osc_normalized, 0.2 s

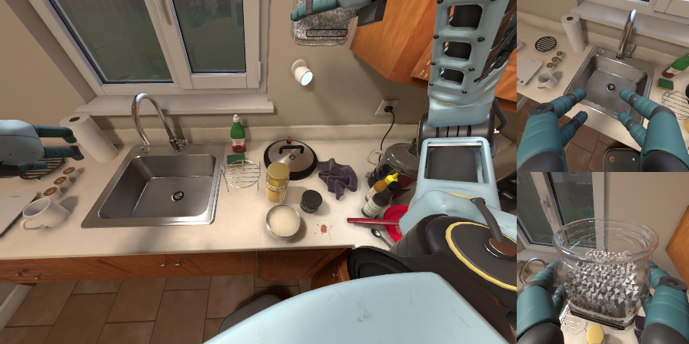R 462 -325 637, 93 -16 -32, -17 -99 0, 106, tips 19 -62 131, 19 60 132, -19 57 132, -19 -58 131. L 526 228 435, 69 0 -72, 0 -100 0, 44, tips 19 30 131, 19 -30 131, -19 -30 131, -19 30 131. Base. Head -25 49. Camera 126 -34 670, 59 -27 -76, -42 -91 0

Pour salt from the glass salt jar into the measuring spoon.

[0.003, -0.002, 0.019, 0.000, 0.000, 0.000, -0.63, 0.000, 0.000, 0.000, 0.000, 0.000, 0.000, 0.000, 0.000, 0.000, 0.000, 0.000, 0.000, -0.005, 0.000, 0.020, 0.000, 0.000, 0.000, 0.20, 0.000, 0.000, 0.000, 0.000, 0.000, 0.000, 0.000, 0.000, 0.000, 0.000, 0.000, 0.000, 0.000, 0.000, 0.000, 0.000, 0.000]
